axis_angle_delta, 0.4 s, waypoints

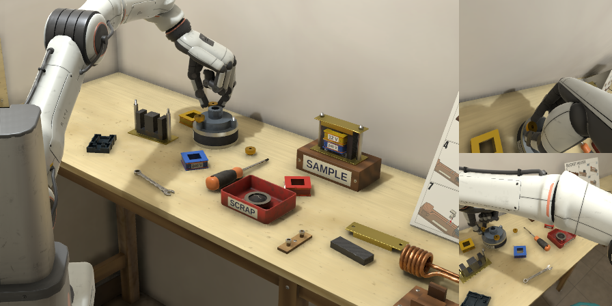R 714 -376 87, 3 0 -100, -17 -99 -1, 8, tips 21 46 176, 22 87 178, 9 62 94, -14 58 83, -30 58 75. Base. Camera -1066 -263 799, 90 -8 -43, -8 -100 1

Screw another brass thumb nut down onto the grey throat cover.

position: 0.0 0.0 -0.1; rotation: 0.02 0.06 -1.00 17.6; gripper: 0.0; thumb: 0.3 1.3 -0.4; index: 0.1 -1.0 -0.3; middle: 0.0 0.2 -0.5; ring: -0.1 0.2 -0.3; little: 0.0 0.1 -0.3
base: 0.0 0.0 0.0
